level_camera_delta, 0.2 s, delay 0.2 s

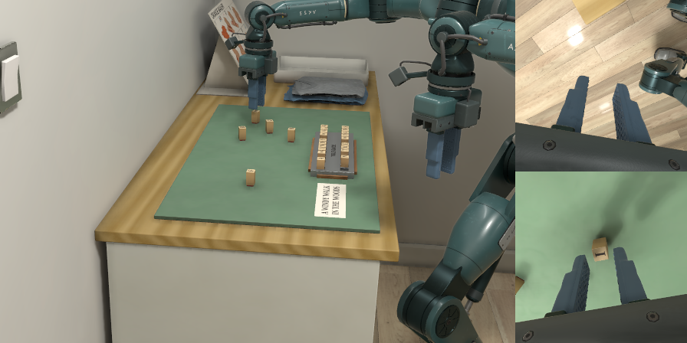R 7 502 1747, -1 100 -1, 45 2 89, 27. L 293 413 1089, 0 100 -1, 76 0 65, 27. Base. Camera 562, 1 36 93, 100 -2 0

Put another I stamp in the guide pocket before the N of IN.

R499523499500502500500 L500500500
